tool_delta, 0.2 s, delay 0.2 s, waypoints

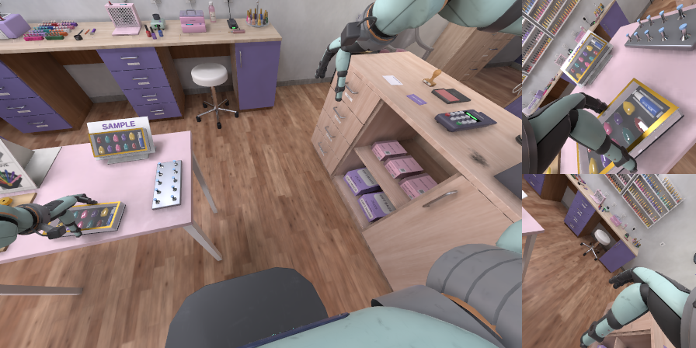R 163 205 396, 0 100 0, -23 0 97, 81, tips 13 -10 103, 18 89 104, 3 90 105. L -488 502 184, -4 100 -4, 17 -4 -99, 81, tips 12 9 104, 18 -87 105, 4 -85 105. Base. Camera 528, 3 82 57, 100 -4 0

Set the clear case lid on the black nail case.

R500500500500500500500 L500500500500500500500t500506497i500494497m500493498 B500499500
